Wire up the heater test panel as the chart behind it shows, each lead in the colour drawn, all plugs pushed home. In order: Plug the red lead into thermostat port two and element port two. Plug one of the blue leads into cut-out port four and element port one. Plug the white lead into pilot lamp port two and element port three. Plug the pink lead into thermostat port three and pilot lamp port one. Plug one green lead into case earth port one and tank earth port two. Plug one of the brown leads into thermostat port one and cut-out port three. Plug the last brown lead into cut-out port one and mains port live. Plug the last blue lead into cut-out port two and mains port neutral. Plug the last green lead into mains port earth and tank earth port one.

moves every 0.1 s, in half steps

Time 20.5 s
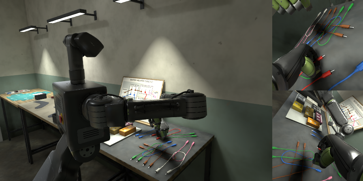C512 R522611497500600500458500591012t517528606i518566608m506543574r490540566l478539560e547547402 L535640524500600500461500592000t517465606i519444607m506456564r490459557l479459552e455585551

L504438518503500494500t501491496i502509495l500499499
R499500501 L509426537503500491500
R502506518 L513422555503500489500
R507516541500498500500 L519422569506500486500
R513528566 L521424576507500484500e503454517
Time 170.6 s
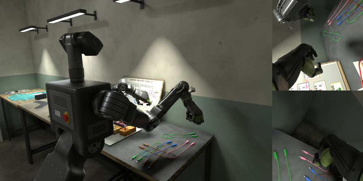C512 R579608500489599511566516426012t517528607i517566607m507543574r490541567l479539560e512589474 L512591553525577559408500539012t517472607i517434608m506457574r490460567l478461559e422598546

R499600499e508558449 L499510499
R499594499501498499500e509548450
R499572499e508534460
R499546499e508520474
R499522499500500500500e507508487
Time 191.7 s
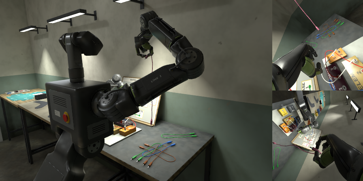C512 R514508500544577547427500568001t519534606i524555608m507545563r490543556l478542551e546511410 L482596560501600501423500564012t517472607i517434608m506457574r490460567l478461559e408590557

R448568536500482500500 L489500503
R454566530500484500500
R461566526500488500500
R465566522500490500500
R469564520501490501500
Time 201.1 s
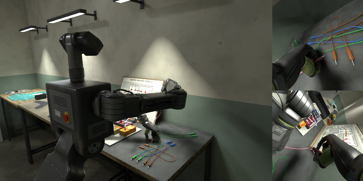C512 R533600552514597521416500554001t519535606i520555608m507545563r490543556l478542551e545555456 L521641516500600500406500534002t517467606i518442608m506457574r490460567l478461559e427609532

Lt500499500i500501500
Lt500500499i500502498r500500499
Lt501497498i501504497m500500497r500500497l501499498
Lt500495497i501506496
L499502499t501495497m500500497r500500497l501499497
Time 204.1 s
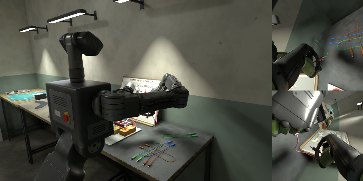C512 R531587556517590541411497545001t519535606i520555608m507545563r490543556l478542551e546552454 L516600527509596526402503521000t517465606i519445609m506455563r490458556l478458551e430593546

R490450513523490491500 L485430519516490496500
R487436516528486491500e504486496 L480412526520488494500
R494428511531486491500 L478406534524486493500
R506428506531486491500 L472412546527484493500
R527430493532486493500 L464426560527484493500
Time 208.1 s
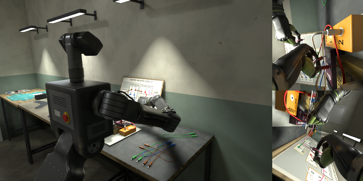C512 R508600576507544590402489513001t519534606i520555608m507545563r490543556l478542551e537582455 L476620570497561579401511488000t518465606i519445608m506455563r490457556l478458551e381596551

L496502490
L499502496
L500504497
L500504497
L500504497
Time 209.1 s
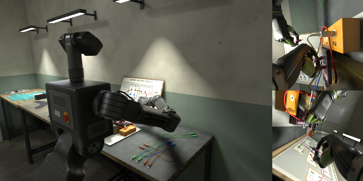C512 R508600575507544590402489513001t519534606i520555608m507545563r490543556l478542551e537582455 L475623569497561579401511488000t517465606i519445608m506455563r490457556l478458551e381598550

L501496487
L501496484
L503494483
L503496480
L504498479
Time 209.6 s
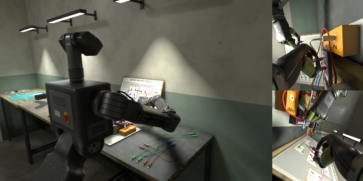C512 R508600576507544590402489513001t519534606i520555608m507545563r490543556l478542551e537582455 L476621566497561579401511488000t517465606i519445608m506455563r490457556l478458551e382599550

L504500482
L503500486
L503502491
L501504496
L499508496
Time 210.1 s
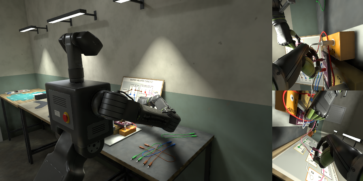C512 R508600575507544590402489513001t519534606i520555608m507545563r490543556l478542551e537582455 L476622564497561579401511488001t517466606i519445608m506455563r490457556l478458551e383600549

L500508497
hold
hold
hold
hold
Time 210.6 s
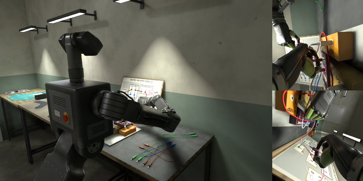C512 R508600575507544590402489513001t519534606i520555608m507545563r490543556l478542551e537582455 L476623563497561579401511488001t517466606i519444608m506455563r490457556l478458551e383600549

hold
L500504497
L500504500t503485492i503514491
L499508501t503482490i504517489
L499506501
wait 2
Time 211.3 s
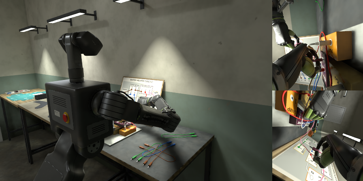C512 R508599575507544590402489513001t519534606i520555608m507545563r490543556l478542551e537582455 L476623564497561579401511488001t516466606i519444608m506455563r490457556l478458551e383600549

hold
L497504500t504475483i505523482
L496506501t505472480i506525479
L496510501
L497514500i506526478
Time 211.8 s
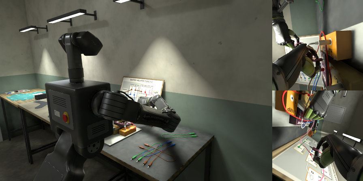C512 R508599575507544590402489513001t519534606i520555608m507545563r490543556l478542551e537582455 L476623564497561579401511488000t516465606i519444609m506455563r490457556l478458551e382600548

L497518500
L497520500
L497522500
L497526500
hold
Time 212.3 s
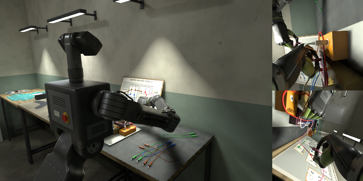C512 R508599575507544590402489513001t519534606i520555608m507545563r490543556l478542551e536582456 L476626564497561579401512488000t514463605i518443609m506455563r490457556l478458551e382601548

L497520500
hold
L499514501
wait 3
L500514500t507477485i506525481
Lt506481489i505522485r500499500
L499508499t505484491i504519487
L499502499t506485492i504517488
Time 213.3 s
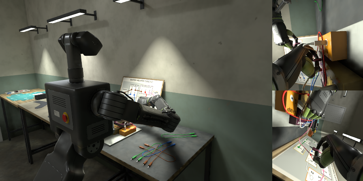C512 R508599575507544590402489513001t519534606i520555608m507545563r490543556l478542551e536582455 L476626564497561579401511488000t514464605i518444609m506455563r490457556l478458551e382601548

L499500499t505490495i503511492m500500502r500501502l501501501
Lt504500500i501500497m500502507r500501504l501501503
Lt502507502i498492499m500500508r500504507l501503506
Lt502509502i494490499m500499507r500502508l501502507
Li496490500m500500506r500501506
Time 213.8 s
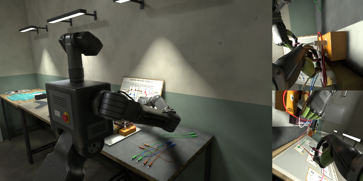C512 R508600575507544590402489513001t519534606i520555608m507545563r490543556l478542551e537582455 L476626564497562579401511488008t517470607i519437608m506456571r490460563l479461557e382601548

Lt500503499i498496500r500499505l500500502
Lt500500499m500500502r500500503l500500501
Lm500500502
hold
hold
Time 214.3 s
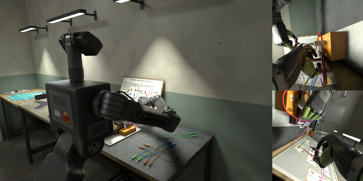C512 R508599575507544590402489513001t519534606i520555608m507545563r490543556l478542551e537582455 L476626563497561579401511488012t517472606i517433608m506457574r490460567l479461559e382601548

Li500501500
L501496499
L500484489
L501470479500502500500r500499500
L500458475503510500500m500499500r500500499
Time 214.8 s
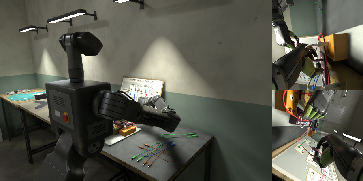C512 R508600576507544590402488513001t519534606i520555608m507545563r490543556l478542551e537582455 L476623561497561579401511488012t517472606i517434608m506457575r490460567l479461560e383601548

L496452479504518499500m500500499r500500499
L493454490506526500500
L492456500508532500500e454442530
L492458506507536499500
R499498496 L493458507507536499500
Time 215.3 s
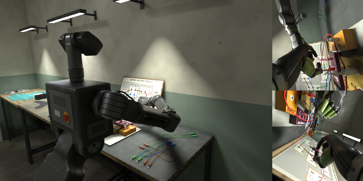C512 R508599575507544590402489513001t519534606i520555608m507545563r490543556l478542551e537582455 L475612560515557581401511511011t517472606i517434608m506457574r490460567l479461560e373589554

R490500487497506500500 L493458507508536497500
R480502478493512501500 L492460506507534496500
R473502473492514503500e530460484 L489466509506528497500
R473504473492514503500e531442491 L486474514504520499500
R474504472492514503500e525440494 L485480516503518497500
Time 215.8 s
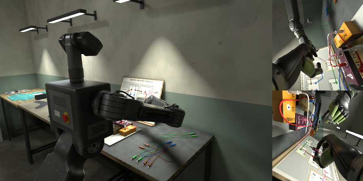C512 R504601571515549586403489523001t519534606i520555608m507545563r490543556l478542551e543574452 L473601563541551575410511542011t517472606i517434608m506457574r490460567l479461560e359573555

R474504472492514503500e516456496 L485482516503518497500
R469506469490514504500e504498493 L478482523503518497500
R463506466490514504500e493546485 L469484531503518497500
R467506465490516504500 L464486534504520499500
R474506469492516503500 L472488529503518497500
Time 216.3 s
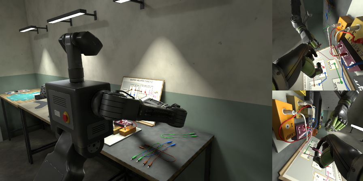C512 R496603563523556580407488535001t519534606i520555608m507545563r490543556l478542551e543577449 L468597569554548569418511556011t517472606i517434608m506457574r490460567l479461560e348559551

R481510479496512501500 L487494513503514497500
R487514485497508500500 L500502500503510497500
R489514486496506501500 L506504497501510499500
R486514483497504503500 L507504493501510499500
R486514483499504501500 L506502494501510499500
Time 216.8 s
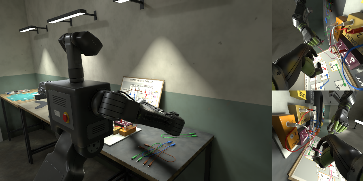C512 R491607558529560574411488544001t519534606i520555608m507545563r490543556l478542551e540585447 L466597572563545563426512566011t517472606i517434608m506457574r490460567l479461560e347555551

R487516485497504500500 L503506497501510499500
R486530483 L507504496503512497500
R484546482500502500500 L510510490503512500500
R487546482 L507508490
R489534486 L503502494500502500500
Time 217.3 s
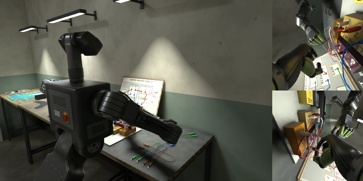C512 R487617553531561573412488547001t519534606i520555608m507545563r490543556l478542551e536593444 L468599571570543557433511573011t517472606i517434608m506457574r490460567l479461560e350553553

R493518490t499510495i500490494
hold
hold
hold
hold
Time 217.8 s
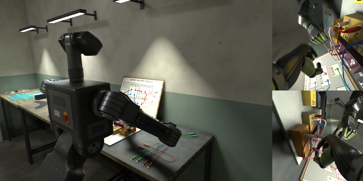C512 R486619552531561573412488547001t518534606i519555608m507545563r490543556l478542551e535595443 L468599571570543557433512574011t517472606i517434608m506457574r490460567l479461560e350553553

L501498496
hold
L500498494
hold
L500498497
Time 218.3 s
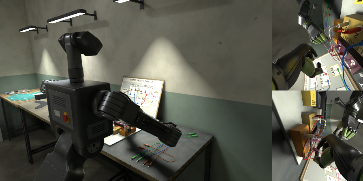C512 R486619552531561573412488547001t518534606i519555608m507545563r490543556l478542551e535595443 L468599570570543557433512574011t517472606i517434608m506457574r490460567l479461560e350553553

hold
R501498496
R500502489
R497506483
R498502487
hold
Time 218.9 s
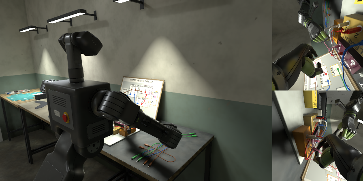C512 R486620550531561573412488547001t518534606i519555608m507545563r490543556l478542551e535596441 L468599570570543557433512574011t517472606i517434608m506457574r490460567l479461560e350553553

R500498497
hold
hold
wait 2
R500504497
R499510496
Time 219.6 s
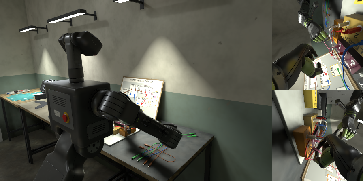C512 R486621550531561573412488547001t518534606i519555608m507545563r490543556l478542551e535596441 L468599570570543557433512574011t517472606i517434608m506457574r490460567l479461560e350553553

R499510496
R500506497
R501504499
R500502497
R497500494
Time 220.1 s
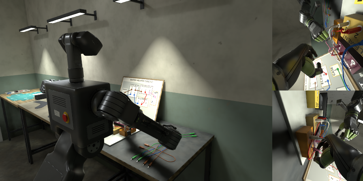C512 R486623550530561573412488547001t518535606i519555608m507545563r490543556l478542551e535597440 L468599570570543557433512573011t517472606i517434608m506457574r490460567l479461560e350553553

R497498492
R496498490
R494498489
R491498486
R490498485
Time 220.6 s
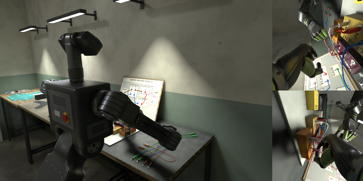C512 R485622549531561573412488547001t517535606i519555608m507545563r490543556l478542551e535598440 L468599570570543557433512574011t517472606i517434608m506457574r490460567l479461560e350553553

R490500485
R491502486
R493502490
R496504493
R497506494
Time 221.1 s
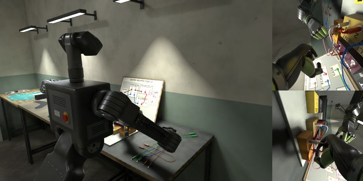C512 R483622546531561573412488547001t516535606i518556609m507545563r490543556l478542551e534599438 L468599570570543557433512574011t517472606i517434608m506457574r490460567l479461560e350553553

R500508494
R500510494
R499510496
hold
hold
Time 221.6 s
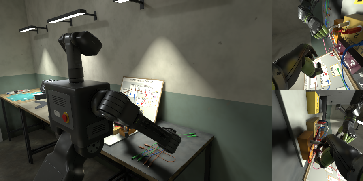C512 R483623546531561573412488546001t516535606i518556609m507545563r490543556l478542551e534600438 L468599570570543557433512573011t517472606i517434608m506457574r490460567l479461560e350553553

hold
hold
hold
hold
hold
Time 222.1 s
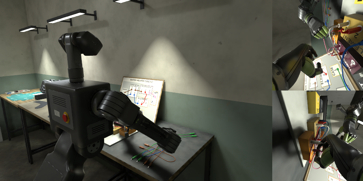C512 R483623546531561573412488547001t516535606i518556609m507545563r490543556l478542551e534600438 L468599570570543557433512574011t517472606i517434608m506457574r490460567l479461560e350553553

hold
hold
hold
R501502496t503513494i503486492l500499501
R504502496t504521487i505479484m500499501r500500501
R504506496t506527481i507474478
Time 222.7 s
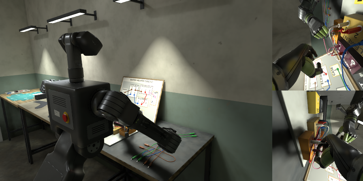C512 R483623546530561573412488546001t516535606i518556609m507545563r490543556l478542551e534600438 L468599570570543557433512573011t517472606i517434608m506457574r490460567l479461560e350553553

R504510496t506528480i507474477
R504516496r500500499
R501520496m500501499l501501499
R501524496i507473477
R503526494
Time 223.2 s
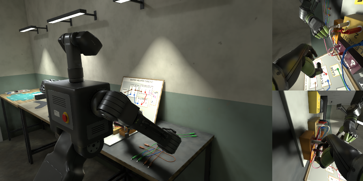C512 R483624546530560574412488546000t515536606i518557609m507545563r490543556l478542551e533600437 L468599570570543557433512574011t517472606i517434608m506457574r490460567l479461560e350553553

R503524494
R503518494
R503516494
R501516496
hold
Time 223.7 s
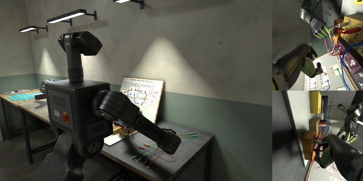C512 R483625546530560574412488546000t515536606i518557609m507545563r490543556l478542551e533600437 L468599570570543557433512574011t517472606i517434608m506457574r490460567l479461560e350553553

hold
hold
hold
R501508496
R500504497t506526481
R500502497t505520488i505480484m500499503r500499502l500499501
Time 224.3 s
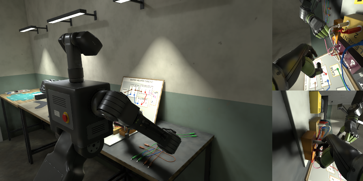C512 R483625546530561573412488546000t515536606i518556609m507545563r490543556l478542551e533600437 L468600570570543557433512573011t517472606i517434608m506457574r490460567l479461560e350553553

Rt503506496i501496494m500499506r500498506l501498506
Rt502493500i499508498m499499510l501498505
Rt502491501i499510499m499499508l501498507
Rt502490502i499510500r500500502l500499504
Rt500495501i499507500m500500502r500500502
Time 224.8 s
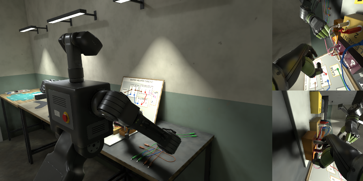C512 R483626546530561573412488547013t518527607i517567607m506543573r490541562l479539559e533600437 L468599570570543557433512574011t517472606i517434608m506457574r490460567l479461560e350553553

Rt500499500i499504500m500500502r500500502l500500501
Rt500501500r500500502
R501498499r500500502
Rt500501500i500500501
Ri500499501
R500496497i500498501
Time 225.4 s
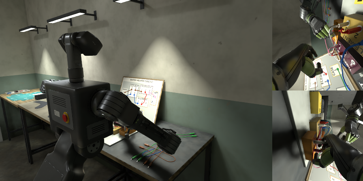C512 R483626546530561573412488547013t518528607i517569608m506543574r490541565l479539559e533600437 L468599570570543557433512573011t517472606i517434608m506457574r490460567l479461560e350553553

R497486489i500498500m500501502
R493472479i501498500r500499501
R494452472497500500500m501500500
R500438472493500501500i500498499m500500499 L500496494
R511430477492500503500 L501486490499500504500
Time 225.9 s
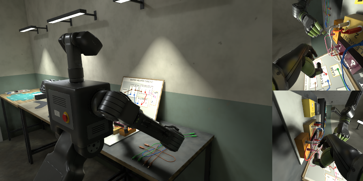C512 R483615540530564571412489547012t518528607i517566608m506544575r490540566l479539559e537597437 L468599570570544557433512573011t517472606i517434608m506457574r490460567l479461560e350553553

R520426483490500504500 L506474486499500507500
R528424483487500504500 L514470472496498510500
R544424478483500506500 L525478440492496514500
R561430470482500507500 L533482415490496518500e544480526
R577452461482502507500 L539490403490496521500e567488535
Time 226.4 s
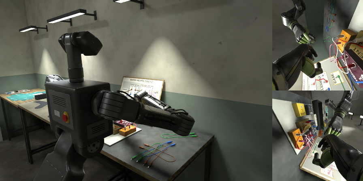C512 R496596534527575561413492549012t517528607i517566608m506544574r490540566l479539559e547579436 L475594556562556555430508571011t517472606i517434608m506457574r490460567l479461560e356545558

R586474455482502507500 L540496402489496523500
R589488455483500509500 L540498402487496521500
R592492455485500507500 L539498403487494519500
R592494455485502507500 L539500403487494519500
R590494454483502506500 L539498403489494520500
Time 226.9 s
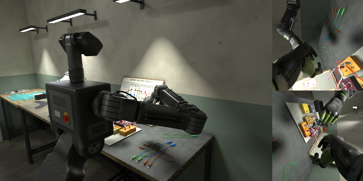C512 R521594522523585548414495551012t517528607i517566608m506544574r490540566l479539559e554569420 L486595529547573549425503567011t517472606i517434608m506457574r490460567l479461560e385541567

R590496454483500506500 L537498405490494518500e643474500
R590496454485500507500 L537498405489494517500e640474486
R590494454485502507500 L539498403487494519500e637476472
R589494455483502506500 L539498403487494519500e628482463
R590494457483502506500 L537498405486494517500e618486451
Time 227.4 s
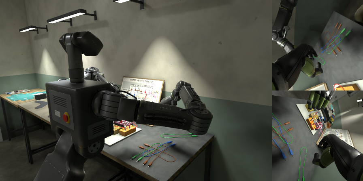C512 R547594510518592534415497552012t517528607i517566608m506544574r490540566l479539559e555564410 L497595502530586542421497562011t517472606i517434608m506457574r490460567l479461560e423535563

R587494457483502506500 L537498405486494517500
R582496460484502504500 L539498406486492517500
R570494465487502504500 L539500406486492517500
R549496475490502504500 L534508408486492517500
R530496484493502501500 L535522411483492517500
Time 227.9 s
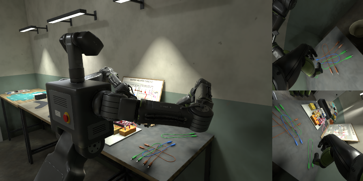C512 R566593501513597523416499554012t517528607i517566608m506544574r490540566l479539559e555562411 L508597476511594531418491556011t517472606i517434608m506457574r490460567l479461560e450535546

R511496494 L532542419482492516500e560582447
Re500500506 L526560430480490517500e546624456
L521578447483490517500e527630462
L514586460485492516500e510620465
L510586467485492513500e495616468
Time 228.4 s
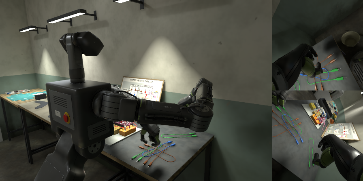C512 R567593500514597522416500554012t517528607i517566608m506544574r490540566l479539559e555562412 L514615461494598516415486551011t517472606i517434608m506457574r490460567l479461560e461563533

L510576473486492511500e490592470
L507556482490494507500e493560476
L503532489494496503500e493538485
L499514496e496520493
hold
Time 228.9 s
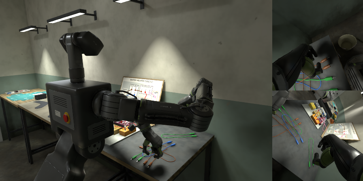C512 R567593500514597522416500554012t517528607i517566608m506544574r490540566l479539559e555561412 L515629456486599508414484548011t517472606i517434608m506457574r490460567l479461560e459579528

hold
L497496500
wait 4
R494498503 L496498501
L494498503
hold
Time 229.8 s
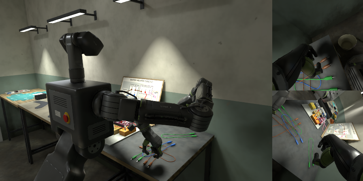C512 R567593501514597522416500554012t517528607i517566608m506544574r490540566l479539559e555562412 L515629456487599508414485548011t517472606i517434608m506457574r490460567l479461560e459579528

hold
L497500500
L499516501
L499532501499498501500e489534489
L499542501e481548485
L497544500499498499500e484540487
